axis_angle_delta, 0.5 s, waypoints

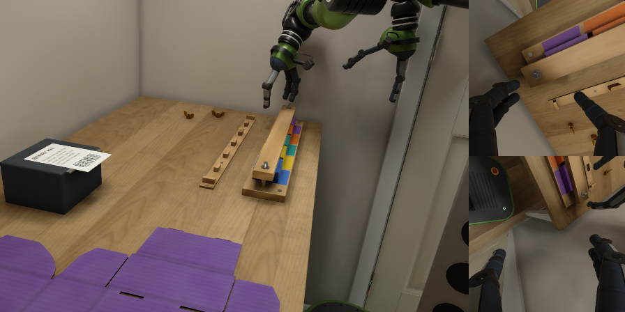R 231 -226 161, 41 0 -91, 91 0 41, 126, tips 0 -75 146, 12 74 147, -12 74 147. L 439 -116 79, 5 -6 -100, 9 99 -6, 85, tips 0 52 146, 12 -50 147, -12 -51 147. Base. Camera -105 880 373, 52 -76 -39, -80 -59 9

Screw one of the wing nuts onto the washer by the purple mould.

right position: 0.0 0.0 0.0; rotation: -0.96 -0.28 -0.04 0.1; index: 0.0 0.0 0.0; middle: 0.0 0.0 0.0
left position: 3.9 2.5 0.1; rotation: -0.17 -0.05 0.98 45.0; gripper: 4.2; thumb: 0.0 -2.3 0.0; index: 0.0 2.3 0.0; middle: 0.0 2.2 0.0
base: 0.0 0.0 0.0
